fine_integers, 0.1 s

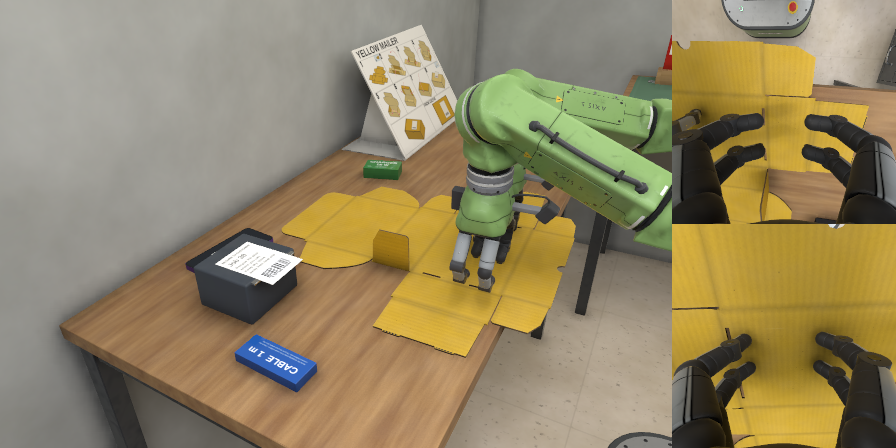R 499 -51 16, 1 1 -100, 1 100 1, 70, tips 18 -43 145, 18 43 145, -18 43 145, -18 -43 145. L 473 150 64, 0 -10 -99, 1 99 -10, 40, tips 18 28 131, 18 -28 131, -18 -28 131, -18 28 131. Base. Camera 322 805 512, 46 -75 -48, -87 -50 -5
49932,-5103,1615,169,31323,89,7016,1847,-4322,14532,1842,4294,14516,-1842,4306,14498,-1842,-4290,14498,47256,14971,6422,75,31324,-1577,3960,1847,2763,13093,1842,-2797,13060,-1842,-2797,13060,-1842,2788,13053,0,0,0

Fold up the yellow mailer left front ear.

49745,-5155,290,132,31406,2,7889,1847,-4359,14534,1842,5070,14692,-1842,4210,14420,-1842,-3901,14632,43156,16418,5130,68,31466,-1372,3958,1847,2787,13079,1842,-2754,13065,-1842,-2753,13065,-1842,2779,13061,-6,-9,-1
